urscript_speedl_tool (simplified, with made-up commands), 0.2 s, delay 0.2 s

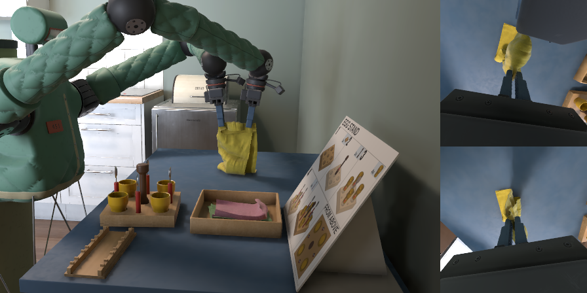R 104 237 1426, -14 99 2, -11 0 -99, 7. L 8 236 1436, 14 99 -1, -10 0 -99, 8. Base. Camera 419, 0 22 98, 100 -2 0

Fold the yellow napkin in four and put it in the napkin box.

right: speedl(in_tool([0.008, 0.061, 0.058, 0.00, 0.00, 0.00]), a=5)
right: rq_move(245)
left: speedl(in_tool([-0.009, 0.065, 0.059, 0.00, 0.00, 0.00]), a=5)
left: rq_move(239)
set_base([0.000, 0.000, 0.00])
